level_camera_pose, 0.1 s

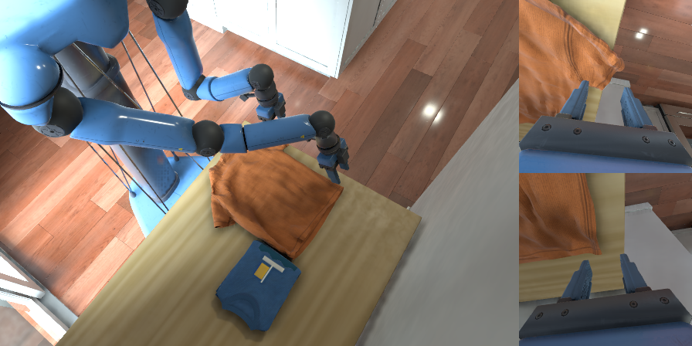R 206 1059 545, 34 92 -22, 55 0 83, 48. L 10 1059 732, 20 97 -13, 55 0 84, 54. Base. Camera 1135, -4 89 46, 100 5 0
R551765386534592478555500583048 L502765433520597487555500584054 B500500500

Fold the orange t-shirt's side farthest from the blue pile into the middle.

R552766386 L502766433519597486556501583054
